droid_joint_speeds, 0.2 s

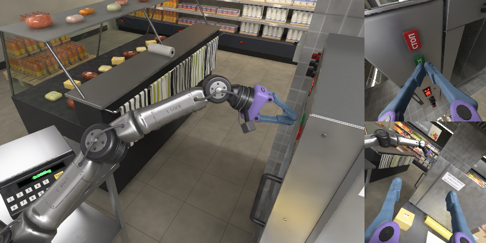R joints 75 46 -2 119 -79 77 -3, 375 -210 1467, 51 86 -7, 83 -47 30, 100. L joints 129 25 -120 35 -36 45 -116, 768 292 1465, 86 -39 -33, -29 16 -94, 0. Torso joints 283. Camera 352 -125 1838, 23 77 -60, 96 -28 1

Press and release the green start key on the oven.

[0.00, 0.00, -0.01, 0.00, 0.00, 0.00, 0.00, 0.00, -0.06, -0.10, 0.04, -0.18, 0.02, 0.06, -0.04, 1.00, 0.000]
